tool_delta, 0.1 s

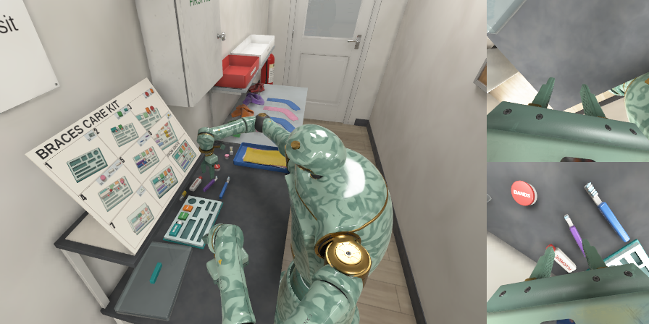R -176 825 1001, -3 100 -4, 71 0 -71, 54. L -40 764 412, 2 100 2, 84 -2 53, 50. Base. Camera 887, 0 60 80, 100 0 0

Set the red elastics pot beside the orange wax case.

R523488497499502482500 B500500500
